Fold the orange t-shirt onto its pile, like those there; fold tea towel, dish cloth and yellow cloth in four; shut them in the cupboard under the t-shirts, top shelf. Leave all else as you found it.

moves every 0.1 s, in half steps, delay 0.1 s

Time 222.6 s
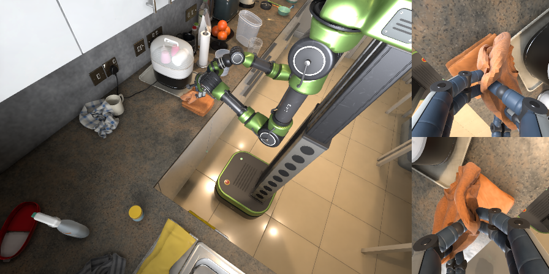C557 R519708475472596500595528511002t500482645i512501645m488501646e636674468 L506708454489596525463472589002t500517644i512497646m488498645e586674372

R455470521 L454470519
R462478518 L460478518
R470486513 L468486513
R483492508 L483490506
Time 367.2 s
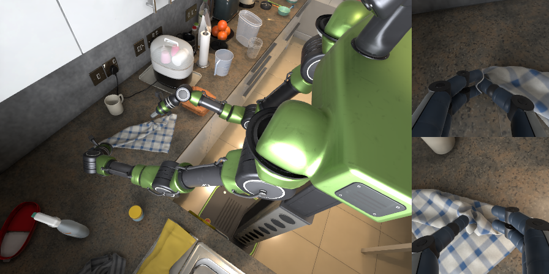C557 R454721424457586527568511572033t500475646i512524647m488524647e573686397 L383735372439569538564515575000t500504645i512494647m488497646e485669313

R558462484490514499500
R558466482490514499500
R559472480488514497500
R561476479489514495500
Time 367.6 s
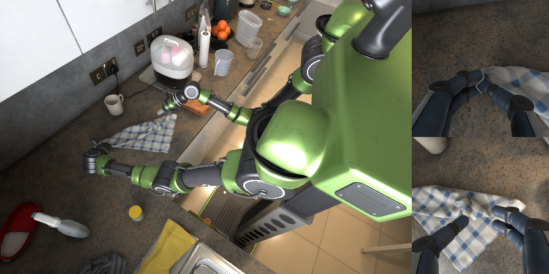C557 R464714422460588525574515565033t500475646i512524647m488524647e581688395 L383735372439569538564515575000t500504645i512494647m488497646e485669313

R561480475489514495500
R563486473489516493500
R559488474489514495500
R549490479490512495500
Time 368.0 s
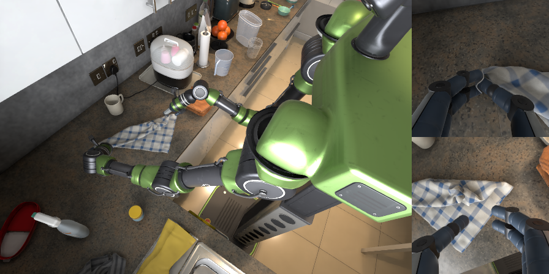C557 R475711417464591522580517557032t500475646i512524647m488524647e589689392 L383735372439569538564515575000t500504645i512494647m488497646e485669313

R534494488
R519498494
hold
hold
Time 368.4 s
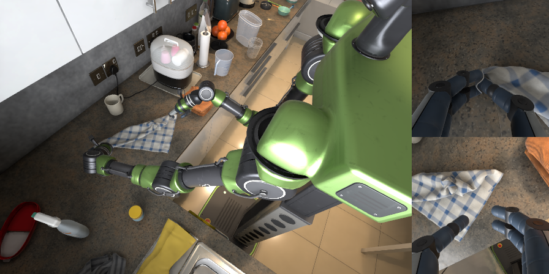C557 R482710414468592520584518552032t500475646i512524647m488524647e594690391 L383735372439569538564515575000t500504645i512494647m488497646e485669313

hold
R497504490496502496500
R492512479495506493500
R484524462491510489500
